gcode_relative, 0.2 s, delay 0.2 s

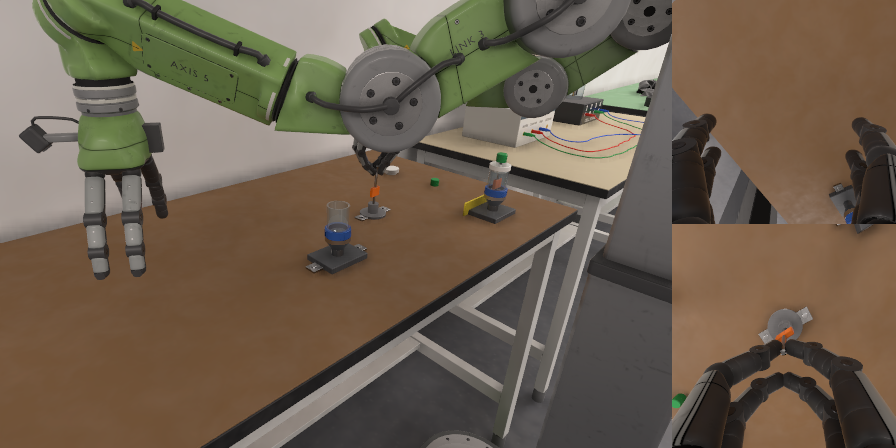R 448 -109 110, 0 0 -100, 51 86 0, 0, tips 18 -8 146, 18 8 147, -18 4 146, -18 -6 146. L 352 448 168, 0 0 -100, 83 -56 0, 126, tips 18 74 147, 18 -74 147, -18 -74 147, -18 74 147. Base. Camera -160 609 412, 64 -63 -43, -70 -72 1

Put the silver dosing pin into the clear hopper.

T1 G91 G1 X0.1 Y0.2 Z17.8 A0.0 B0.0 C0.0 S0.0
